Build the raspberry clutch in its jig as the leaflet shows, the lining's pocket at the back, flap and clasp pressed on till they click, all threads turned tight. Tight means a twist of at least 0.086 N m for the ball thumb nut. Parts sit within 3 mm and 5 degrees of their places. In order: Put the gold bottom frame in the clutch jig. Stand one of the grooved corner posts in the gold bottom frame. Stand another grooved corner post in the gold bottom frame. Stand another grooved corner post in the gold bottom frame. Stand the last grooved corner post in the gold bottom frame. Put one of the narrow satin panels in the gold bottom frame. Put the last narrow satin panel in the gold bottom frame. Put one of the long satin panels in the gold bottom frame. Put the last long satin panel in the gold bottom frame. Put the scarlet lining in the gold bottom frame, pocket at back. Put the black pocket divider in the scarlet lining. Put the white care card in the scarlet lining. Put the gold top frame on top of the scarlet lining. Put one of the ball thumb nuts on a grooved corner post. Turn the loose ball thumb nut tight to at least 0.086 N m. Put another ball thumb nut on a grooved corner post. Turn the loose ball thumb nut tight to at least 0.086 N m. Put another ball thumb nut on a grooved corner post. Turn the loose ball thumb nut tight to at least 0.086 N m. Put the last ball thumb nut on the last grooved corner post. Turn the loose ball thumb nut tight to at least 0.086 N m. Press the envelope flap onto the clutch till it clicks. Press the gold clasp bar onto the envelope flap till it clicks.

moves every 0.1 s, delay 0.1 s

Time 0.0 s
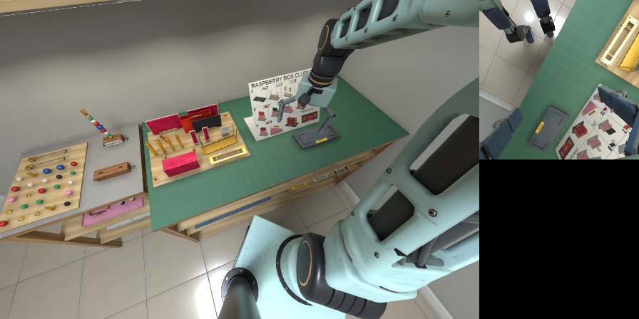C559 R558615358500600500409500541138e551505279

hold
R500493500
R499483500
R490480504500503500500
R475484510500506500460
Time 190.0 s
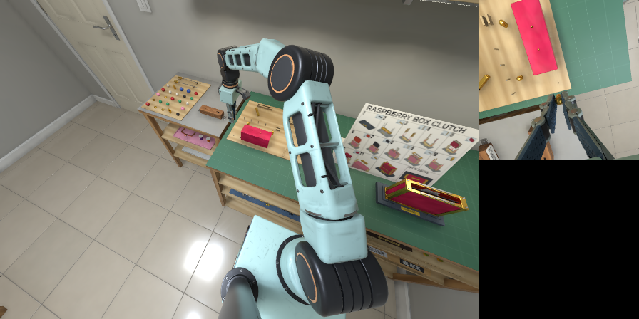C559 R494645402500600501461500408013e531549328

R552484472499493500500
R555493471499493500500
R556498470499492500500
R556498470499492500500
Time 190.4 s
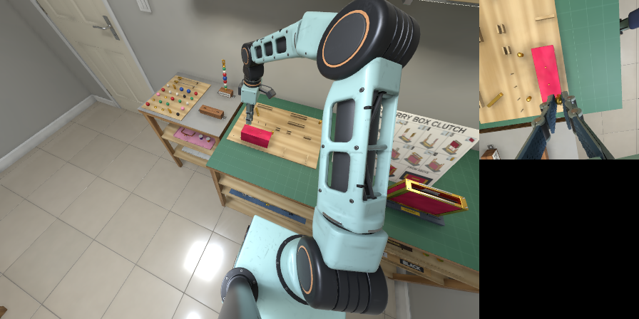C559 R517639390499600501471501404013e546532318

R556497470499493499500
R555497471499493499500
R557497470499493499500
R557497470499493500500
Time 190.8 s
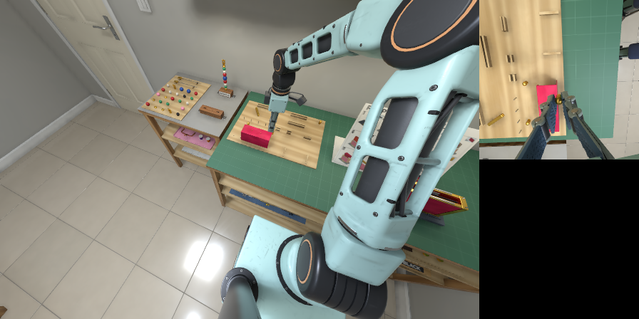C559 R541637377500600500482500402013e559522306

R555497471499493500500
R554497471499493500500
R556497470499493499500
R556497470499493499500
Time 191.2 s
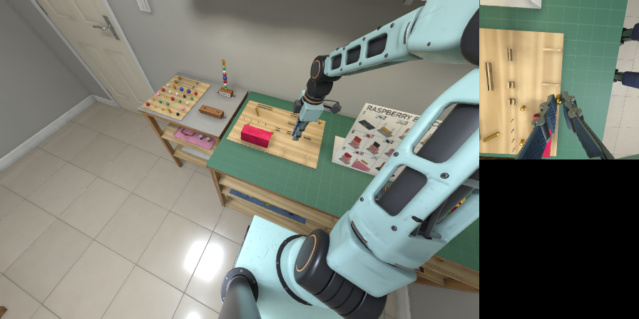C559 R566636364499600500493500400013e569515293

R555497471500493500500
R555497471500493500500
R555497471499493499500
R555497470499493499500
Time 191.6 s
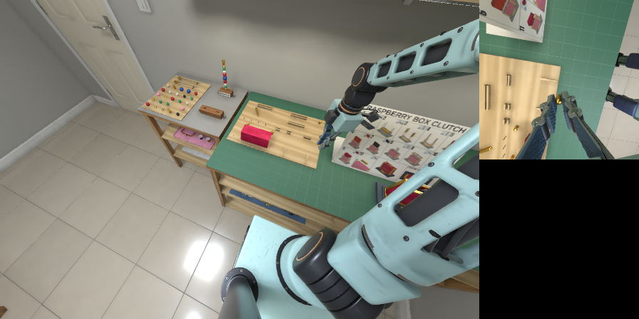C559 R593634350500600500505500400013e578512280

R555497471500493500500
R555497471500493500500
R556497470499493499500
R556497470499493499500
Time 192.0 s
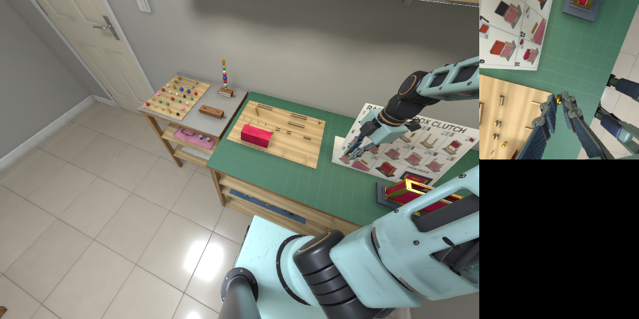C559 R614633339499600500515500401013e583512274

R555497471500493500500
R555497472500493500500e522509483
R556497470500493499500e523511483
R555497471500493499500
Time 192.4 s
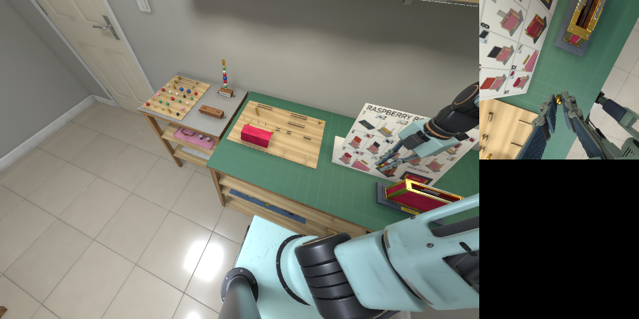C559 R639632326499600500525500403013e592515267

R555496471500493499500
R554499472500493499500
R543509477500495499500
R529519485500497499500
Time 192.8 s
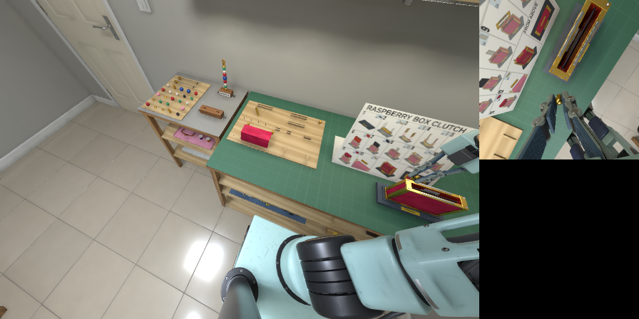C559 R664632313499600500536501407013e605523260

R513522494500498499500
R503519499
R500511500
hold
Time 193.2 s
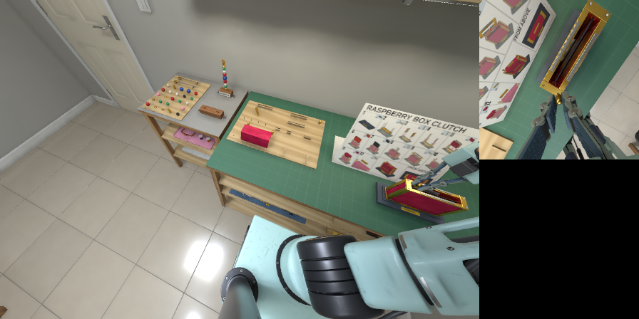C559 R668640311500600500537500407013e608527260

hold
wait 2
R499504501
R499508502
R499508501
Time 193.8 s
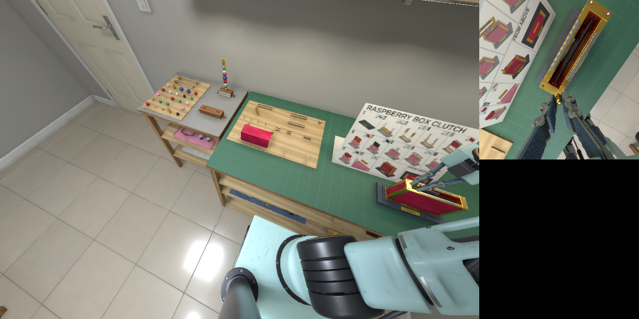C559 R667641311500600500537500407013e609527260

R500505500
R500504500
R500504500
R500504500
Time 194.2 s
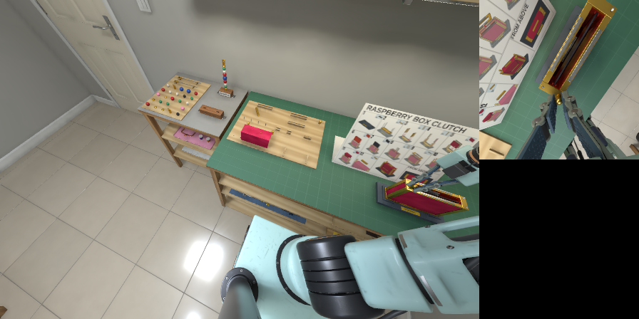C559 R667643311500600500537500407013e610529261

R500504500
hold
hold
R500502500500524500500
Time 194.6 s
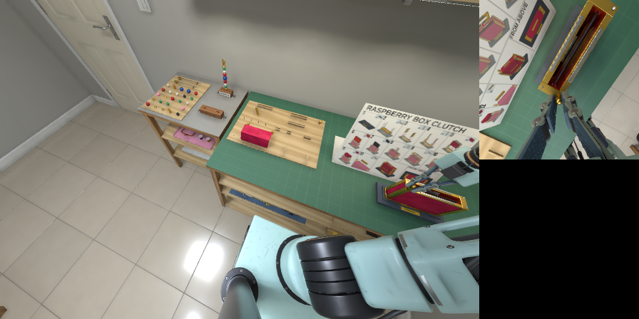C559 R667644311500600500537500407013e610529261

R500502500500547500500
R500502500500556500500
R500502500500556500500
R500502500500557500500
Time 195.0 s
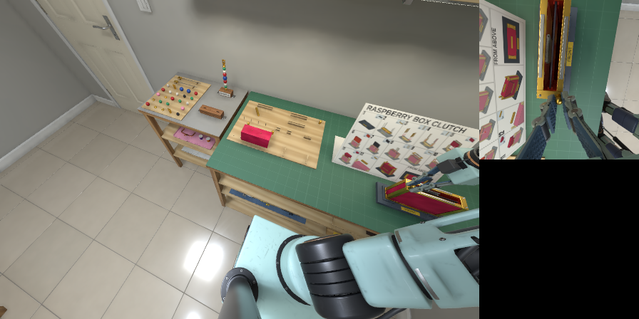C559 R667644311500600500483500401013e608527265

R500502500500558500500
R500502500500559500500
R500502500500558500500
R500502500500558500500
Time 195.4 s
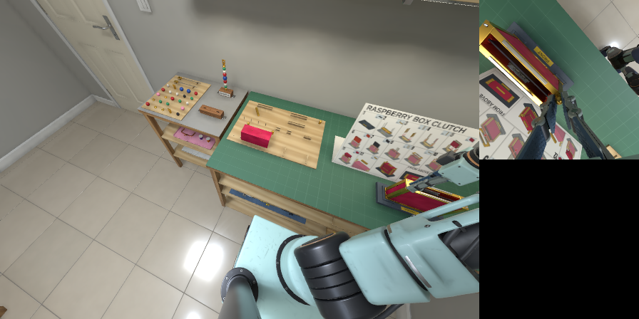C559 R667644311500600500415501447013e604526272

R500502501500557500500
R499502501500557500500
R499502501500557500500
R499502501500557501500
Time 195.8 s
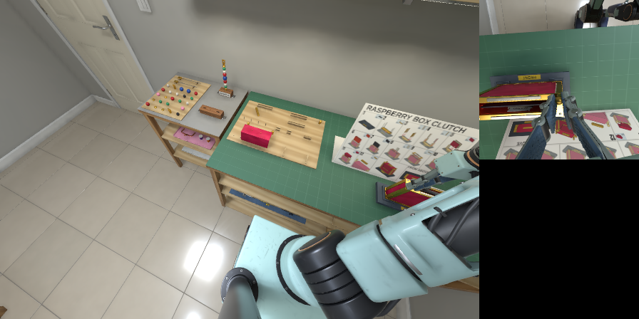C559 R667645311501600500408501540013e600526280

R499502501500558501500
R499502501500557500500
R499502501501558500500
R499502501501557501500
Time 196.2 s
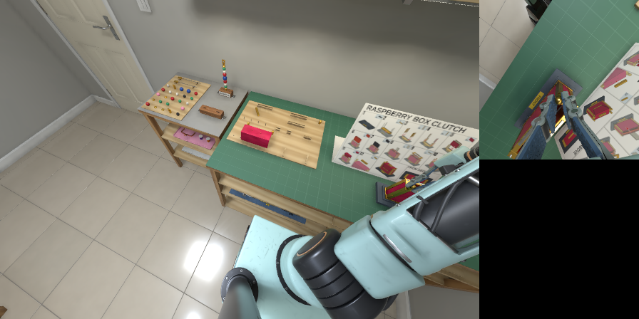C559 R667645311501600500461500592013e598526285

R499502501500557501500
R499502502500558501500
R499502502500558500500
R499502502500558500500
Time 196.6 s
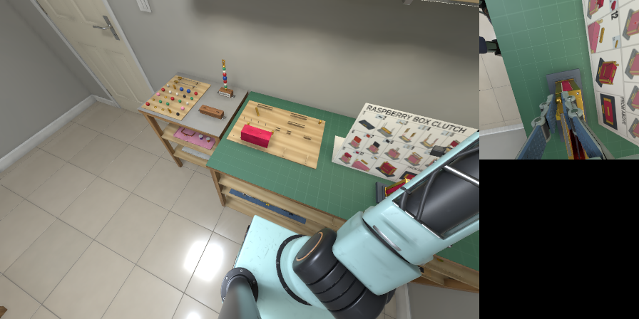C559 R668645311500600500552500585013e594528293

R499502502500557500500
R499502502500556501500
R499501502501557501500
R499501502500557500500
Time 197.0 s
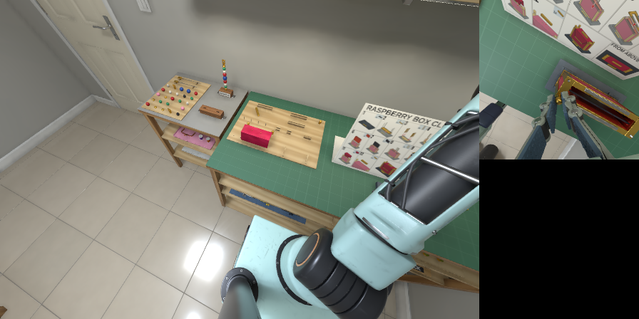C559 R668645311500600500596500527013e592530298

R499501502500556500500
R499500502500557501500
R499500502500557501500
R499500502500557501500
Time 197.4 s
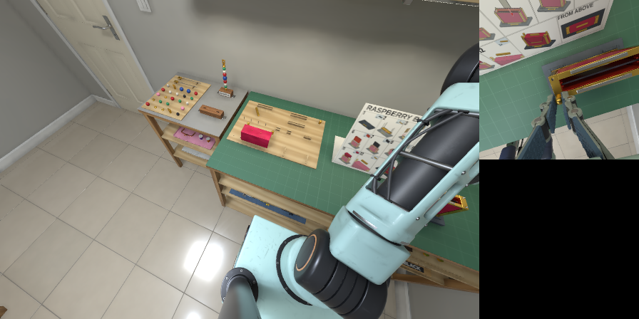C559 R667644311501600500583499445013e589534304

R499499502501552501500
R499499501501533500500
hold
R499499501500502500500
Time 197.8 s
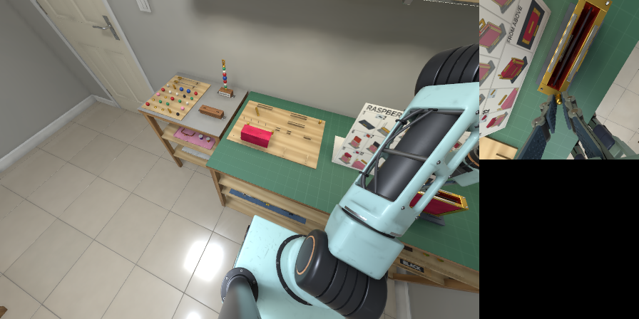C559 R667644311501600500527500404013e586538309

hold
hold
R499499501500499501510
R499499501500499501509
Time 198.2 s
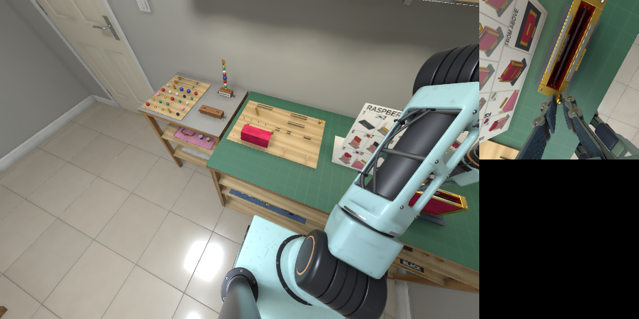C559 R667644311501600500525500403013e586538310

hold
hold
R501500500500496500500
R501501499500476499500
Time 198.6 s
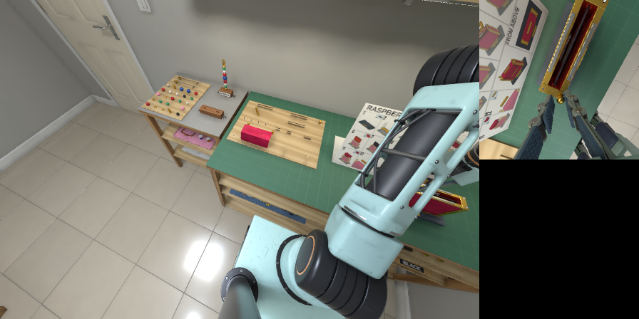C559 R667644311500600500526500403022e587538310

R501501499500454499500
R500501499500443500500
R500500499500442500500
R500500500501442499500
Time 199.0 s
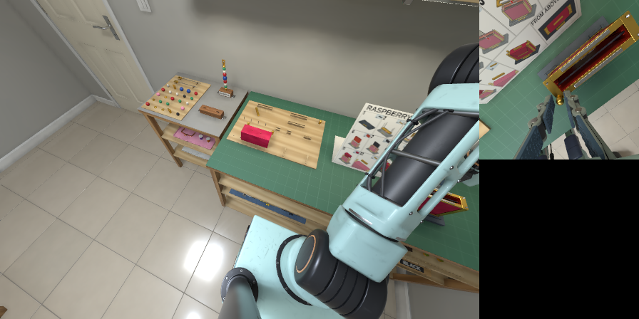C559 R667645311500600500574500433022e588535305

R500499500501442499500
R500499500500441500500
R500500500499441500500
R500500500500441500500
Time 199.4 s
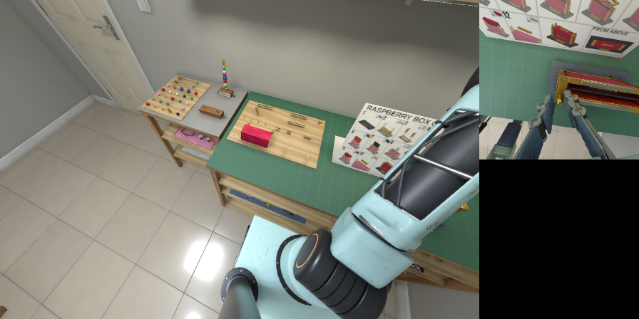C559 R667644311500600500599500513022e591531298

R500500500500442500500
R501499500500442499500
R500500500500443500500
R500500499500442500500
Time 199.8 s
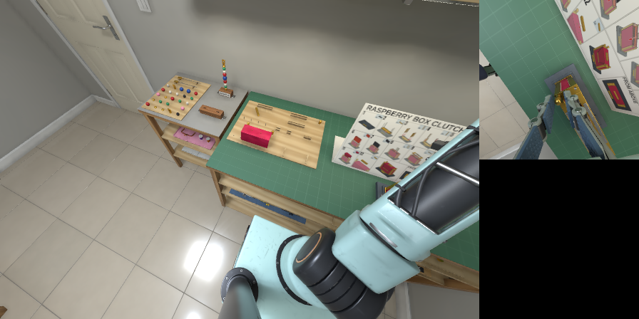C559 R667645311501600500553500585022e594528291

R500500499500442500500
R500500500500442500500
R500500500500442500500
R500500500500443500500
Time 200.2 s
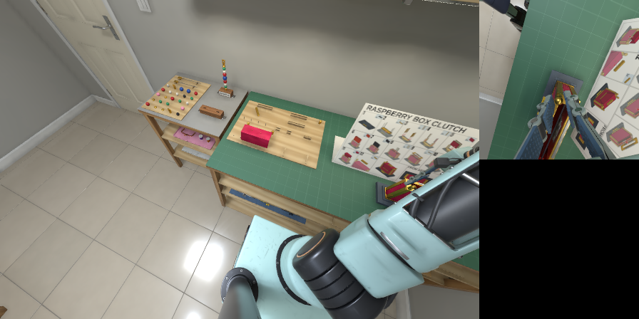C559 R667645311500600500468500595022e598526285

R500500500500443500500
R500500500500442500500
R500500500500441500500
R500500499500442500500
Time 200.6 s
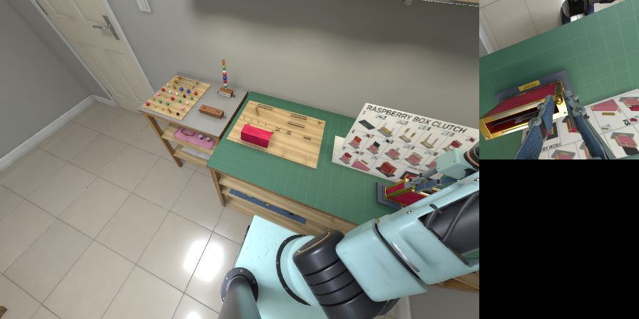C559 R667645311500600500404500526022e602526276

R500500499500443500500
R500500500500443500500
R500500500500443500500
R500500500500443500500
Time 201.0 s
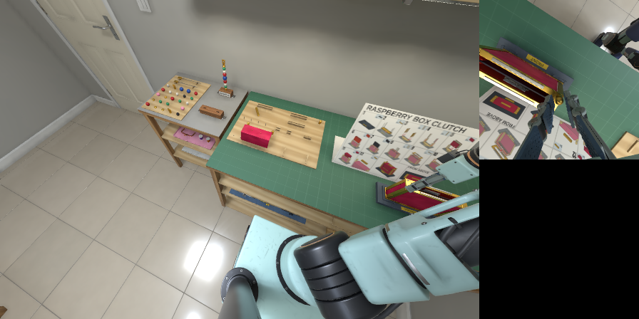C559 R667644311500600500412500452022e604526271

R500500500500442500500
R500501500500442500500
R500501500500442500500
R500500500500443500500
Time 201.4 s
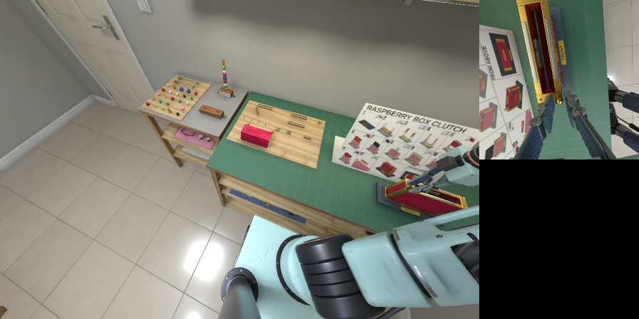C559 R667645311500600500491500400022e609528263

R500500500500446500478
R500500499500466500500
R500500500500488500500
hold
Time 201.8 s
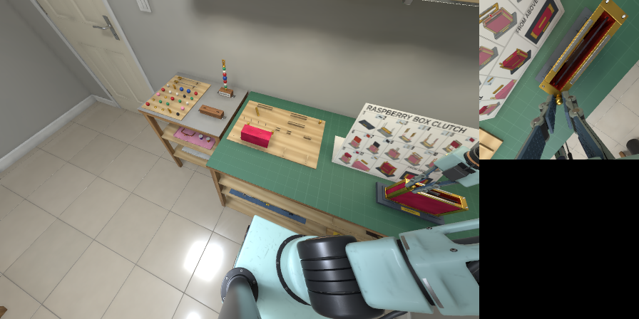C559 R667645311500600500550500414015e611530260

hold
hold
hold
hold
R500500500500524500500
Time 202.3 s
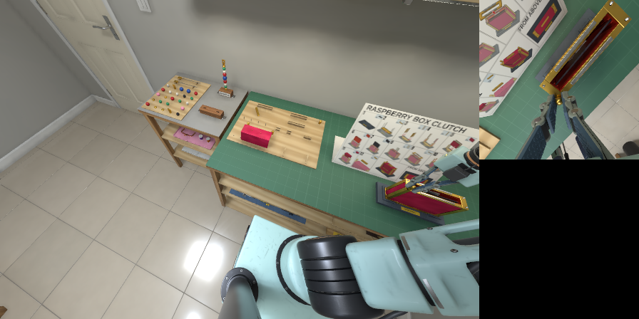C559 R667645311500600500551500414013e611530259

R500500500500548500500
R500500500500558500500
R500500500500558500500
R500500500500558500500
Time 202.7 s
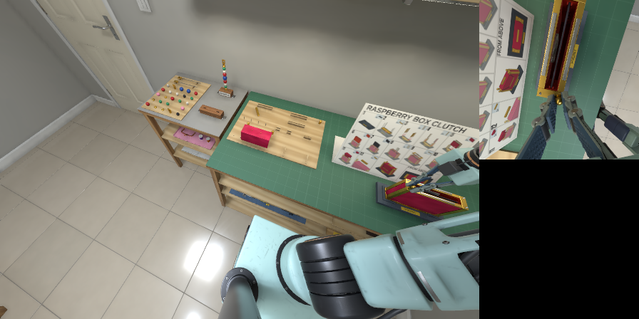C559 R667645311500600500485500401013e608527265

R500500501500557500500
R500500501500558500500
R500500501500558500500
R500500500500558500500
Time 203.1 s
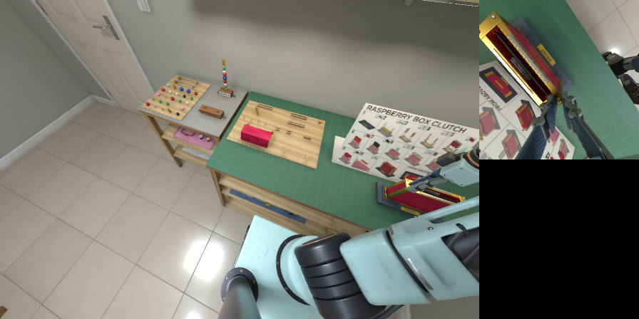C559 R667645311500600500421500439013e605526270

R500500500500559500500
R500500501500558500500
R500500501500559500500
R500500501500559500500
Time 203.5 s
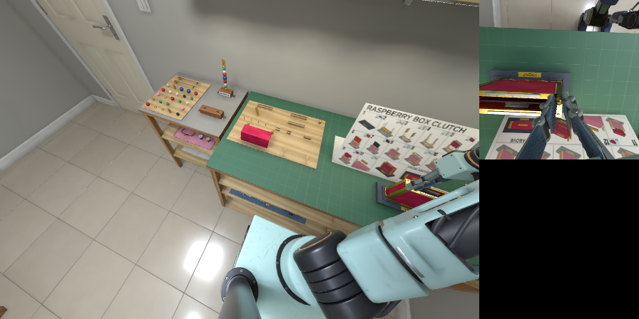C559 R667645311500600500402500521013e602526277

R500500501500558500500
R500500500500559501500
R500500500500559501500
R500500501500558500500
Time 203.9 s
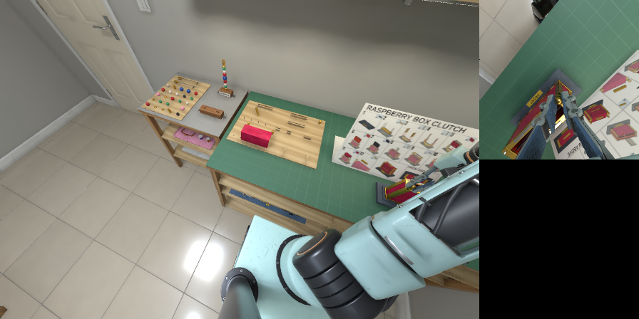C559 R667645311500600500453500588013e598526284

R500500501500557500500
R500500501500559500500
R500500501500558500500
R500500501500559500500
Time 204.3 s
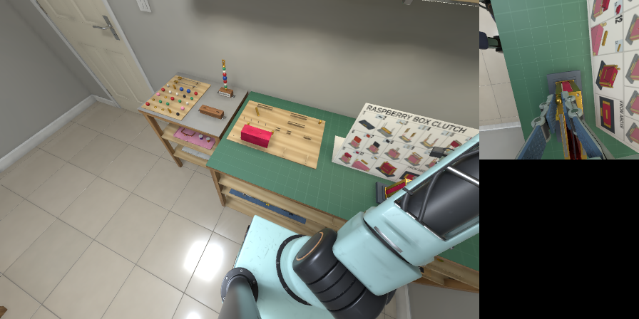C559 R667645311500600500537500593013e595528290

R500500501501558500500
R500500500501558500500
R500500500500559500500
R500500500500558501500e491510520
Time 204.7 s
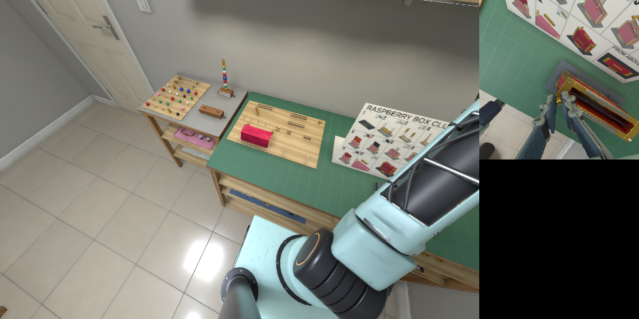C559 R667645311500600501598500519013e591531299

R499501500500558501500
R499501500499557501500
R499501501499558501500
R500501501500557501500
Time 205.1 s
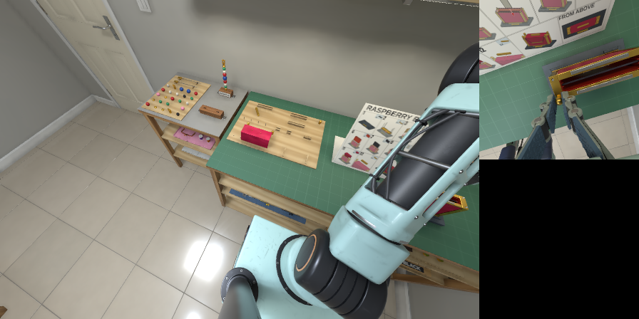C559 R667645311500600500584500446013e589535305

R500501501500554500500
R500501501500534500500
R499501501500513500500
hold
